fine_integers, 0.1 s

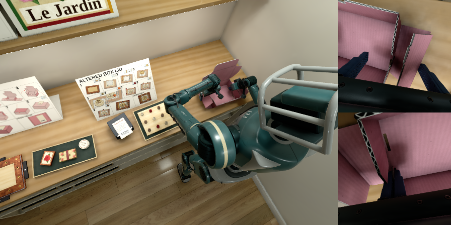R 475 -241 29, 36 5 -93, -13 99 0, 2. L 427 -32 67, 2 -19 -98, -13 97 -19, 110. Base. Camera -33 469 1063, 36 -18 -91, -25 -96 9
47527,-24140,2855,-1840,27593,345,233,42733,-3225,6663,-1988,31090,-2975,11000,0,0,0

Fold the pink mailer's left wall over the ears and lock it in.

47308,-23826,2165,-1995,27826,535,0,42675,-2000,5758,-1914,31044,-3263,11000,22,2,2
